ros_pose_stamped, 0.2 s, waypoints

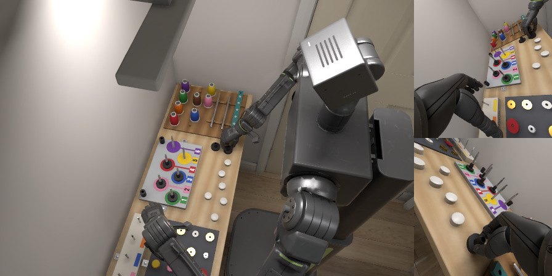R 303 -238 23, 0 0 -100, 94 35 0, 6, tips 12 26 105, 13 53 106, 5 37 63, -8 33 55, -18 33 50. L 452 188 196, 0 0 -100, -57 82 0, 81, tips 13 10 103, 18 -89 104, 3 -89 105, -11 -90 102, -24 -88 86. Base. Camera 236 504 1201, 12 -54 -83, -98 -21 0
right_pose: {position: {x: 0.3032, y: -0.2378, z: 0.0231}, orientation: {x: -0.569, y: -0.822, z: 0.000, w: 0.002}}
right_gripper: {position: 0.0057}
right_thumb: {thumb_x: 0.0123, thumb_y: 0.0264, thumb_z: 0.1047}
right_index: {index_x: 0.0127, index_y: 0.0525, index_z: 0.1057}
right_middle: {middle_x: 0.0053, middle_y: 0.0368, middle_z: 0.0626}
right_ring: {ring_x: -0.0084, ring_y: 0.0335, ring_z: 0.0551}
right_little: {little_x: -0.0181, little_y: 0.0325, little_z: 0.0498}
left_pose: {position: {x: 0.4516, y: 0.1880, z: 0.1961}, orientation: {x: 0.301, y: -0.954, z: -0.001, w: 0.001}}
left_gripper: {position: 0.0806}
left_thumb: {thumb_x: 0.0126, thumb_y: 0.0103, thumb_z: 0.1033}
left_index: {index_x: 0.0177, index_y: -0.0890, index_z: 0.1043}
left_middle: {middle_x: 0.0033, middle_y: -0.0895, middle_z: 0.1053}
left_ring: {ring_x: -0.0106, ring_y: -0.0901, ring_z: 0.1021}
left_little: {little_x: -0.0237, little_y: -0.0878, little_z: 0.0858}
base: {forward: 0.0000, left: 0.0000, turn_left: 0.000}

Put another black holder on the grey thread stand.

right_pose: {position: {x: 0.3059, y: -0.2370, z: 0.0331}, orientation: {x: -0.570, y: -0.822, z: 0.000, w: 0.002}}
right_gripper: {position: 0.0000}
right_thumb: {thumb_x: 0.0133, thumb_y: 0.0328, thumb_z: 0.1027}
right_index: {index_x: 0.0137, index_y: 0.0461, index_z: 0.1037}
right_middle: {middle_x: 0.0053, middle_y: 0.0368, middle_z: 0.0606}
right_ring: {ring_x: -0.0084, ring_y: 0.0335, ring_z: 0.0542}
right_little: {little_x: -0.0175, little_y: 0.0326, little_z: 0.0490}
left_pose: {position: {x: 0.4515, y: 0.1881, z: 0.1961}, orientation: {x: 0.301, y: -0.954, z: -0.001, w: 0.001}}
